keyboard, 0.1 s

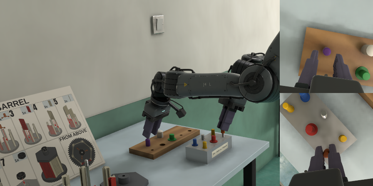R 268 405 1190, -39 92 -11, -28 0 96, 12. L 7 414 1208, -30 92 27, 66 0 75, 31. Base. Camera 490, -2 21 98, 100 7 0

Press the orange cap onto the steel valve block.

R> f4 x12 L> a2 f9 w3
